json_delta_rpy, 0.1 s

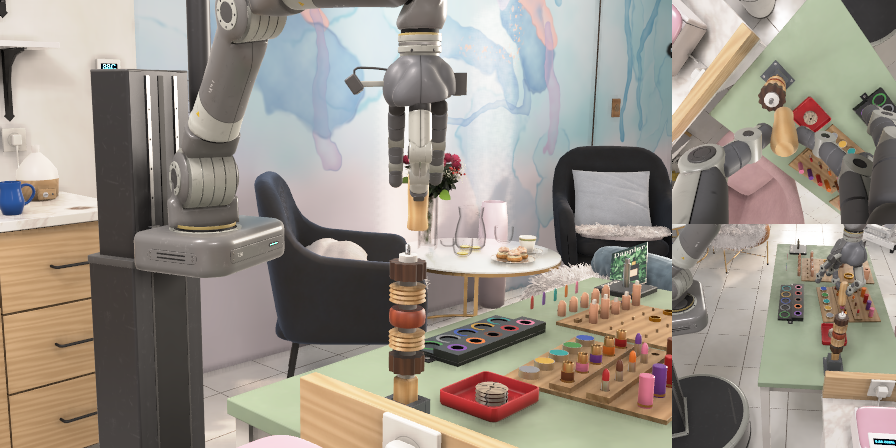R 629 -265 371, 0 0 -100, -40 92 0, 23, tips 0 -24 175, 30 95 176, 0 22 178, -30 103 174. Base. Camera 1032 -1301 501, -45 88 -17, 89 46 0

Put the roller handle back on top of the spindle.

{"arm": {"position": {"x": -0.6, "y": -4.4, "z": -1.0}, "grip": 0.05}}
